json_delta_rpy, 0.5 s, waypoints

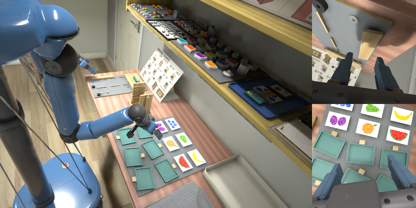R 420 -380 209, 53 0 -85, 19 -98 12, 94. L 487 440 75, 64 -36 -68, 24 93 -27, 45. Base. Camera -79 -832 954, 56 53 -64, 77 -62 17

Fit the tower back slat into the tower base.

{"right": {"position": {"x": 0.0, "y": 0.2, "z": 0.1}}, "left": {"position": {"x": 12.1, "y": -6.0, "z": -41.0}, "rotation": {"roll": 0.5, "pitch": 0.8, "yaw": 0.4}}, "base": {"forward": -0.1, "left": -0.1, "turn_left": 0.0}}
